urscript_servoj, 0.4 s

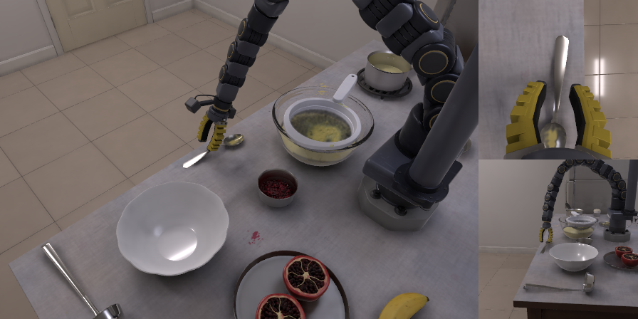R joints -22 20 9 24 41 8 67, 417 207 52, 5 43 -90, 99 -13 -1, 28. Camera -99 619 651, 49 -50 -71, -70 -71 2
servoj([-0.3898, 0.3412, 0.1608, 0.4158, 0.7117, 0.1428, 1.1612])
rq_move(174)

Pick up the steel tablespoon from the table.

servoj([-0.4568, 0.3730, 0.1954, 0.3956, 0.7354, 0.1380, 1.1235])
rq_move(179)
